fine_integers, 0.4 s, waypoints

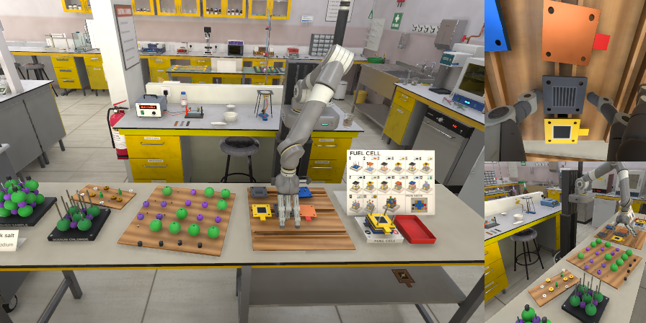R 584 -165 35, 4 0 -100, 100 3 4, 83, tips 0 -55 176, 30 125 157, 0 52 178, -30 125 157. Base. Camera 1484 -381 775, -87 3 -49, 1 100 3
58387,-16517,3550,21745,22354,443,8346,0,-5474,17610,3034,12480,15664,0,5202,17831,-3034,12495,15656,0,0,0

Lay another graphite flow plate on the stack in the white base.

58383,-16511,3547,21745,22356,440,5967,0,-4643,17525,3034,12130,15964,0,3959,17698,-3034,12145,15956,1,0,-3
